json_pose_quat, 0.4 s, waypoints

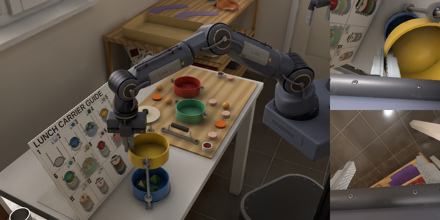R 403 -305 279, 0 0 -100, 0 100 0, 110. L 111 798 187, 0 0 -100, -52 -86 0, 4. Base. Camera -680 1099 918, 72 -39 -58, -48 -88 -1
{"right": {"position": [0.403, -0.305, 0.279], "rotation": [0.001, 0.000, -1.000, 0.000], "gripper": 0.110}, "left": {"position": [0.111, 0.798, 0.187], "rotation": [0.001, -0.963, 0.268, 0.000], "gripper": 0.004}, "base": [0.000, 0.000, 0.000]}

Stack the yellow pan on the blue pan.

{"left": {"position": [0.110, 0.798, 0.118], "rotation": [0.000, -0.963, 0.268, 0.000], "gripper": 0.000}}
